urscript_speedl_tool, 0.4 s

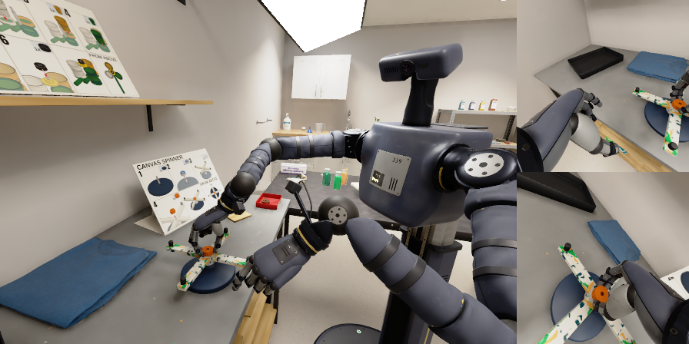R -140 424 620, 0 100 0, -99 0 -14, 25, tips 16 27 124, 24 65 125, 6 67 126, -10 42 56, -22 41 51. L 3 360 432, -30 87 40, 80 0 59, 55, tips 15 1 125, 15 -94 125, 6 -44 74, -10 -40 66, -22 -39 60. Camera 512, 1 28 96, 100 -2 0

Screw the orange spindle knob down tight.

speedl(in_tool([0.001, 0.003, 0.000, -0.01, 0.02, 2.02]), a=5) # right
rq_move(230) # right
set_thumb([0.000, 0.000, 0.000]) # right
set_index([0.000, 0.000, 0.000]) # right
set_middle([0.000, 0.000, 0.000]) # right
set_ring([-0.002, 0.001, -0.001]) # right
set_little([0.000, 0.000, 0.000]) # right
speedl(in_tool([0.000, 0.000, 0.000, 0.00, 0.00, 0.00]), a=5) # left
rq_move(109) # left
set_thumb([0.000, 0.000, 0.000]) # left
set_index([0.000, 0.000, 0.000]) # left
set_middle([0.000, 0.000, 0.000]) # left
set_ring([0.000, 0.000, 0.000]) # left
set_little([0.000, 0.000, 0.000]) # left
